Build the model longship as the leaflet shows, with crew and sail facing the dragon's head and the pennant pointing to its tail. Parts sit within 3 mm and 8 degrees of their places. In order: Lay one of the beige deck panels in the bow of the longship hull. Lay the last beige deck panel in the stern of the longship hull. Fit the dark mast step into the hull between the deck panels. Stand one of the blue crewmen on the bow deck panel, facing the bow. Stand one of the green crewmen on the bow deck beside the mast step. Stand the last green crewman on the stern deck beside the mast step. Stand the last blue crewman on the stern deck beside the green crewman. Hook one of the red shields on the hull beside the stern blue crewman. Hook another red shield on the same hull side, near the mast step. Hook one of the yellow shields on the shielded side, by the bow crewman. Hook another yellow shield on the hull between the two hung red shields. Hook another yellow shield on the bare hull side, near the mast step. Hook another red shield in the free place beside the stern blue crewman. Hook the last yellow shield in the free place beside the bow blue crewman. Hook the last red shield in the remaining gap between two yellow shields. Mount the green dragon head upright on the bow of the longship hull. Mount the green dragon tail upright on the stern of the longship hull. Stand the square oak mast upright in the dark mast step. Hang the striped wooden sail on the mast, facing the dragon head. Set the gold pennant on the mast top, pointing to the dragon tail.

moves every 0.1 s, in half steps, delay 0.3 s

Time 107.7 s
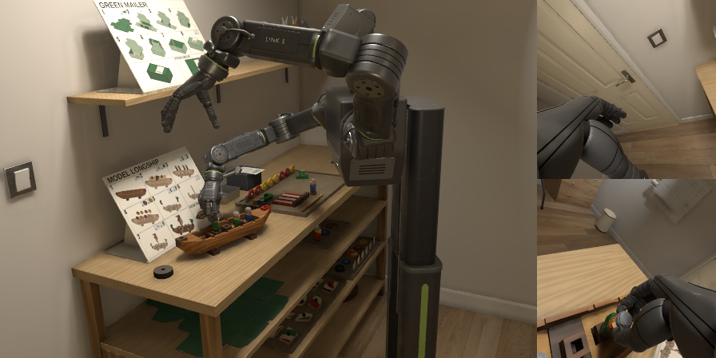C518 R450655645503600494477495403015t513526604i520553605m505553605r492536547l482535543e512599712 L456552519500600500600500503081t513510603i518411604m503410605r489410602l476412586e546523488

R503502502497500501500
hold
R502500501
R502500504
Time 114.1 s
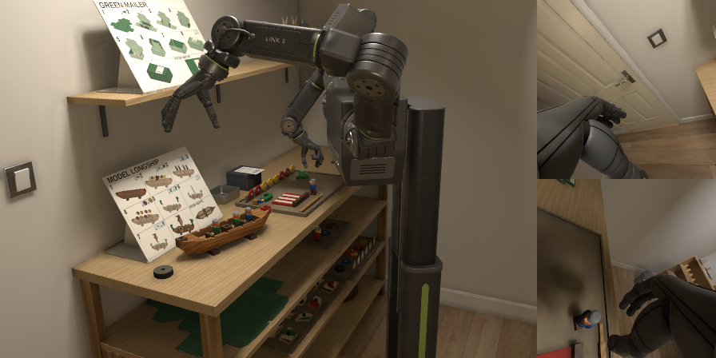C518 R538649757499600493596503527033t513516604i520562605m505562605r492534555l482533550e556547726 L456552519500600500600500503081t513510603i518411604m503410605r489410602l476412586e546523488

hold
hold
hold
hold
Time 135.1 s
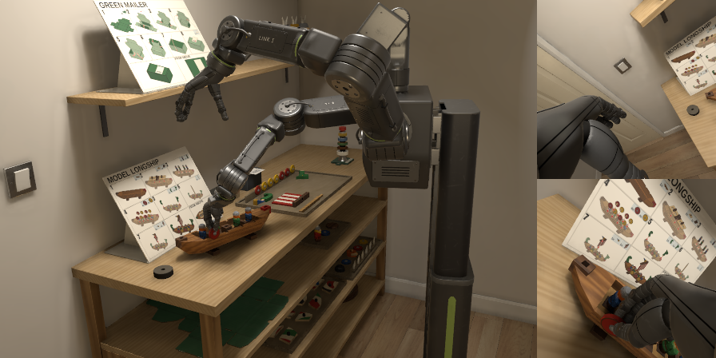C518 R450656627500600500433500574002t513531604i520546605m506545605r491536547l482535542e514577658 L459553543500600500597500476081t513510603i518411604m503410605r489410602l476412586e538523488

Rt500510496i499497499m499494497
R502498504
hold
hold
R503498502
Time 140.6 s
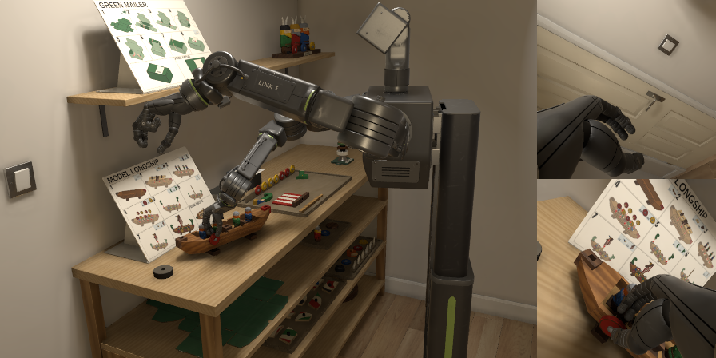C518 R449659629498600504427495568018t512524604i520555605m505555605r492534552l482532547e515579660 L435560494457586471589534470023t513479605i520444606m505443605r492466556l482467550e540555471

R445416613498472499500e519454576 L431616495414532524500t499507502i501495501m500496501r500500501l500500501e479580513
R466420632497466501500e533454597 L435608536414540524500m500496501e471580521
R505426639497462501500e555450622 L439594579415546522500
R540432638498460499500e575450633 L443584609418548522500
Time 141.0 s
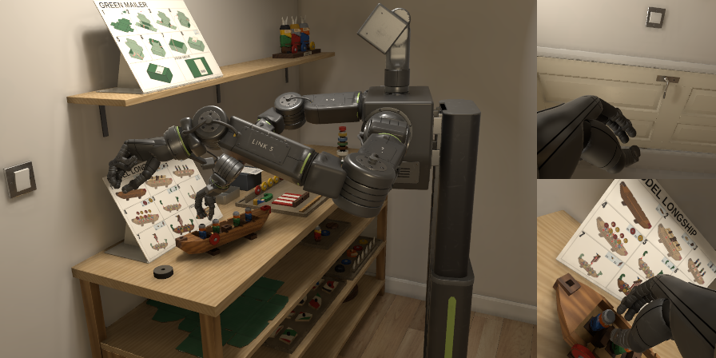C518 R441645638498600504422496562018t512524605i520554605m505555605r492533555l482533549e516570668 L422577479440559446578530446008t513469603i519450604m505449604r492466555l482467549e536577471

R576440626498460499500e596450637 L449570632423548521500
R601448614497462498500 L457558642429548522500
R623456600497466498500 L467546649434548523500
R635462589498470496500 L476540653437548522500
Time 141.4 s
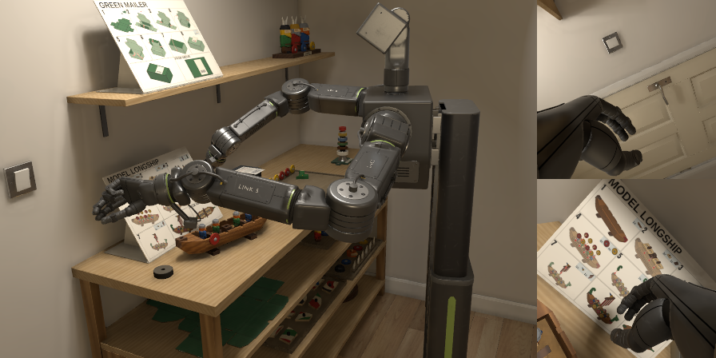C518 R441632661498600502410497543018t512524605i520554605m505555605r492534555l482533550e528561691 L411592491420522444558504418020t512477604i520445605m505444605r492466555l482467550e529591478

R643468578499472497500 L485534654438548523500
R647472568499474497500e652498579 L492530654442546526500
R651476559498476496500e663514567 L499526654443546527500
R654478551498478496500e672538553 L507524654446546526500
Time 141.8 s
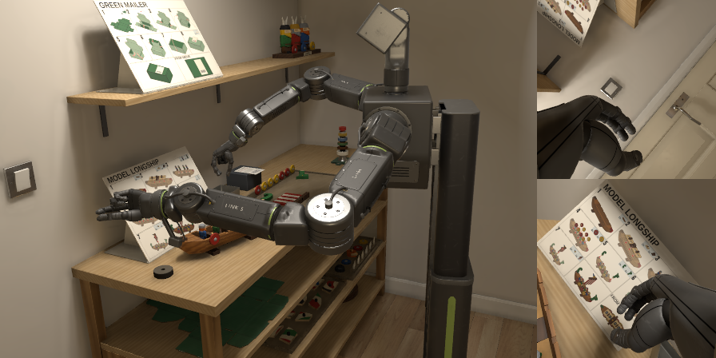C518 R462624679498600501403498523018t512524605i520554605m505555605r492534555l482533550e552557711 L404600518406492467534475409020t512477604i520445605m505444605r492466555l482467550e521597485

R654480544499480494500 L515522653448546527500
R646484538501482496500 L523522651447548529500
R630486530501486496500 L530522648447548532500
R612490520499490497500 L534522646447548532500
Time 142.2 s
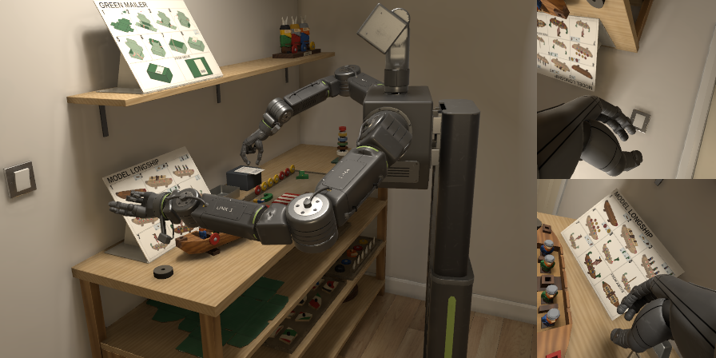C518 R487620689498600500400498509018t512524605i520554605m505555605r492534555l482533550e582563721 L403604546404471499516449416020t512477604i520445605m505444605r492466555l482467550e513597492

R591494511499492497500 L541526643448548535500
R570496507 L547526641446548536500
R544500503 L554530638445550538500
R522500500 L559532634444552540500
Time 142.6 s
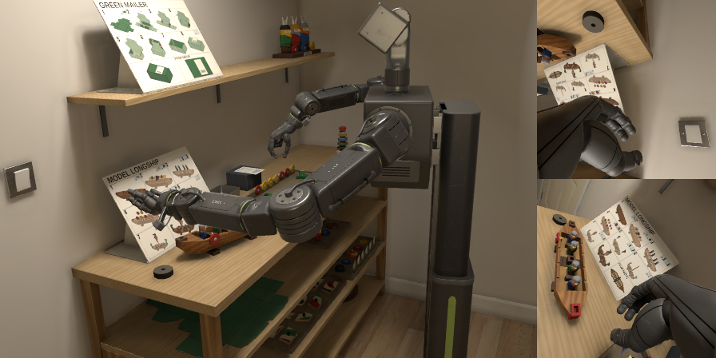C518 R509617694499600500400499501018t512524605i520554605m505555605r492534555l482533550e606573721 L408608573417459537507426433020t512477604i520445605m505444605r492466555l482467550e505594500

R507500500499500497500 L563536627442554543500
L568540621443556546500
L572544611441556547500
L571546601442556550500
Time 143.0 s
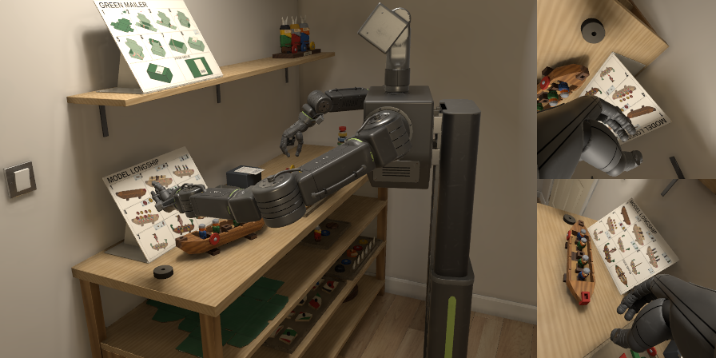C518 R516617695499600500400499499018t512524605i520554605m505555605r492534555l482533550e611575719 L418613599443460572510410458020t512477604i520445605m505444605r492466555l482467550e497589509

L570548589441556552500
L567550576441556552500
L559552562441554552500
L553552550441554552500
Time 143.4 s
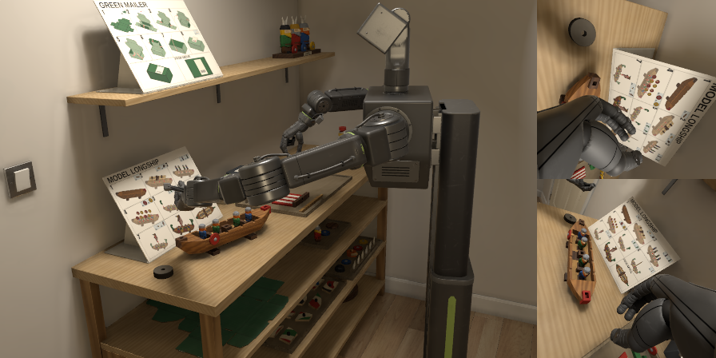C518 R516617695500600500400500499018t512524605i520554605m505555605r492534555l482533550e611575719 L431622619481479596528405485020t512477604i520445605m505444605r492466555l482467550e491581521

Re499498502 L545552537442554553500e487436590
L538548526442552553500e492438594
L527546514441552555500e499438598
L518542505440550556500e506442598
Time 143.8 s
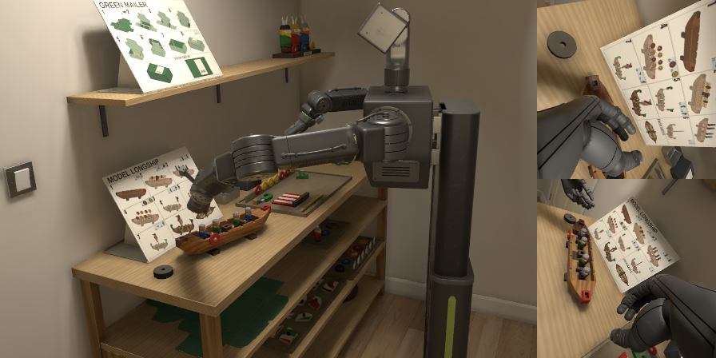C518 R516617695500600500400500499018t512524605i520554605m505555605r492534555l482533550e611575719 L443632631516514598555417503020t512477604i520445605m505444605r492466555l482467550e487571535

R502498497 L505536496439550555500e512452590
L497530491439548555500e516462581
L485522483439548555500e516472569
L476512479440546556500e513482555
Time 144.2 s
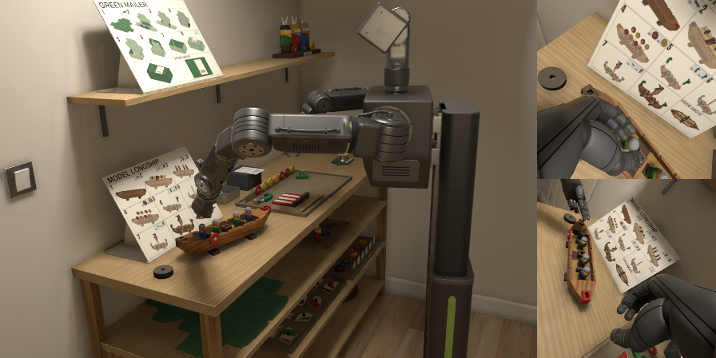C518 R516617695500600500400500499018t512524605i520554605m505555605r492534555l482533550e611575719 L448642633533554578581442507020t512477604i520445605m505444605r492466555l482467550e488560551

L468502476440544556500e510492538
L464494475444540554500e506500526
L462486477450534548500e502506518
L464482478456528543500e498512506
